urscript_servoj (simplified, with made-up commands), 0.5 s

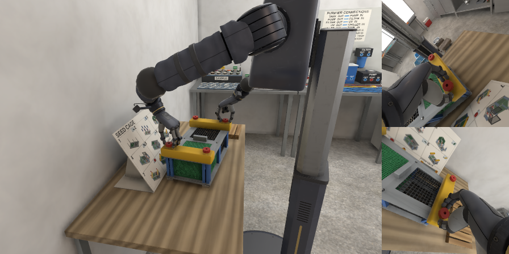R joints -2 64 -55 133 -7 -63 76, 315 -234 181, 0 -1 -100, 100 4 0, 35, tips 14 22 124, 24 71 125, 6 73 126, -10 42 59, -22 41 53. L joints 65 19 -95 68 98 -95 -135, 444 120 182, 1 1 -100, 100 -8 1, 38, tips 15 -21 124, 24 -74 125, 7 -73 125, -10 -41 61, -22 -39 56. Torso joints 910. Base. Camera -69 875 647, 43 -81 -40, -89 -46 -3
right: servoj([-0.0331, 1.1159, -0.9585, 2.3245, -0.1215, -1.0923, 1.3307])
right: rq_move(162)
right: set_thumb([0.014, 0.022, 0.124])
right: set_index([0.024, 0.071, 0.125])
right: set_middle([0.006, 0.073, 0.126])
right: set_ring([-0.010, 0.042, 0.059])
right: set_little([-0.022, 0.041, 0.053])
left: servoj([1.1324, 0.3334, -1.6598, 1.1819, 1.7176, -1.6610, -2.3601])
left: rq_move(154)
left: set_thumb([0.015, -0.021, 0.124])
left: set_index([0.024, -0.074, 0.125])
left: set_middle([0.007, -0.073, 0.125])
left: set_ring([-0.010, -0.041, 0.061])
left: set_little([-0.022, -0.039, 0.056])
set_torso([0.910])
set_base([0.000, 0.000, 0.0000])

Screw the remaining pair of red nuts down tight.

right: servoj([0.3301, 1.3267, -1.2338, 2.1919, 0.5052, -0.4485, 0.3892])
right: rq_move(157)
right: set_thumb([0.015, 0.021, 0.124])
right: set_index([0.024, 0.072, 0.125])
right: set_ring([-0.010, 0.040, 0.065])
right: set_little([-0.022, 0.040, 0.057])
left: servoj([1.0546, 0.5309, -1.5369, 1.3037, 1.8459, -1.3585, -1.8387])
left: rq_move(153)
left: set_index([0.024, -0.073, 0.125])
left: set_ring([-0.010, -0.040, 0.065])
left: set_little([-0.021, -0.039, 0.059])
set_base([0.000, 0.000, 0.0002])
